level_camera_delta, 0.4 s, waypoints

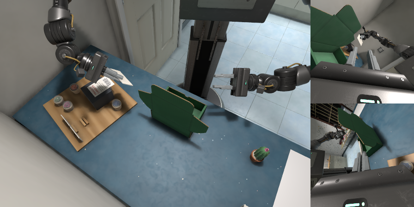R -171 617 481, 86 46 -23, -51 68 -53, 2. L 215 624 458, -99 -14 -3, 7 -64 77, 30. Base. Camera 857, -4 86 50, 100 4 0

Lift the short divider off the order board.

R649487541520505453502 L477505576530460512500 B500500500
